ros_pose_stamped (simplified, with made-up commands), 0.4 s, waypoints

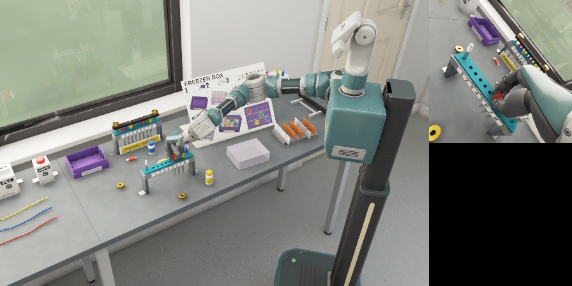R 652 48 125, 10 -4 -99, 93 -34 10, 6, tips 16 36 124, 25 57 127, 7 57 126, -11 43 56, -22 40 53. Base. Camera 220 1261 1163, 18 -78 -61, -97 -23 1
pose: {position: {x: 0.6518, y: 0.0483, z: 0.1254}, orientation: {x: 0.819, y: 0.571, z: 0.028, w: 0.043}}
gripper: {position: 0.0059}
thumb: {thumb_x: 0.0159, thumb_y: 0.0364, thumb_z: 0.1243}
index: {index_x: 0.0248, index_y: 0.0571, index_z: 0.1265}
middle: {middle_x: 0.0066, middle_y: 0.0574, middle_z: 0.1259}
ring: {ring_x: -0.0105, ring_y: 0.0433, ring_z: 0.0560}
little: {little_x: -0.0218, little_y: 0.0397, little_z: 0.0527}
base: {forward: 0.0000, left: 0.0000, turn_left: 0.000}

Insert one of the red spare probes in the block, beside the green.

pose: {position: {x: 0.6514, y: 0.0488, z: 0.1257}, orientation: {x: 0.819, y: 0.571, z: 0.028, w: 0.042}}
gripper: {position: 0.0126}
thumb: {thumb_x: 0.0157, thumb_y: 0.0323, thumb_z: 0.1243}
index: {index_x: 0.0240, index_y: 0.0595, index_z: 0.1267}
middle: {middle_x: 0.0066, middle_y: 0.0617, middle_z: 0.1259}
ring: {ring_x: -0.0107, ring_y: 0.0435, ring_z: 0.0555}
little: {little_x: -0.0213, little_y: 0.0402, little_z: 0.0532}
